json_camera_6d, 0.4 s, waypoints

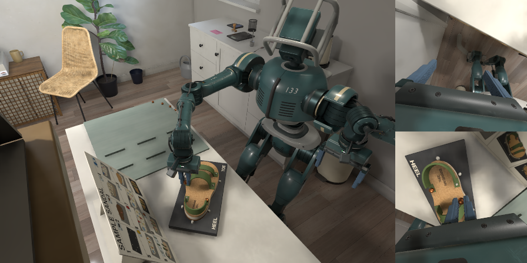R -46 186 958, 2 77 64, -98 -10 16, 13. L 442 132 811, 2 78 63, -66 -46 59, 110. Base. Camera 876, -2 -77 -63
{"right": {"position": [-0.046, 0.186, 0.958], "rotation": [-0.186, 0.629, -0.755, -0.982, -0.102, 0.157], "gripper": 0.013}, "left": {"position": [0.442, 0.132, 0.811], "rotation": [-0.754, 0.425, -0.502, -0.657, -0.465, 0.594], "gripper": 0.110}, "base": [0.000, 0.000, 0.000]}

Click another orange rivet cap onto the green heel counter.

{"right": {"position": [-0.042, 0.227, 0.962], "rotation": [-0.195, 0.621, -0.760, -0.981, -0.111, 0.161], "gripper": 0.007}, "left": {"position": [0.442, 0.132, 0.811], "rotation": [-0.754, 0.425, -0.501, -0.657, -0.466, 0.593], "gripper": 0.110}, "base": [0.000, 0.000, 0.000]}
